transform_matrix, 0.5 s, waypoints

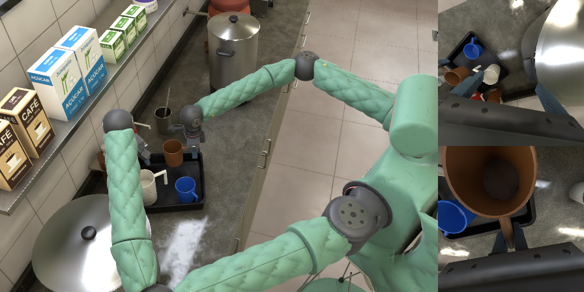R 762 232 1015, -1 0 -100, 79 -61 0, 13. L 665 558 1263, 0 0 -100, 0 100 0, 110. Camera -119 886 2257, 50 -45 -74, -67 -74 0
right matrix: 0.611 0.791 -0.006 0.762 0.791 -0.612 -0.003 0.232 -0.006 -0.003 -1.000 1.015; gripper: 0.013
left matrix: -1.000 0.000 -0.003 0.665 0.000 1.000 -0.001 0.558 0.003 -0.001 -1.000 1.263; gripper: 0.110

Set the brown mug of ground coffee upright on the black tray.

right matrix: 0.644 0.765 0.000 0.765 0.765 -0.644 0.003 0.255 0.002 -0.002 -1.000 0.951; gripper: 0.000
left matrix: -1.000 0.000 -0.002 0.665 0.000 1.000 0.000 0.557 0.002 0.000 -1.000 1.264
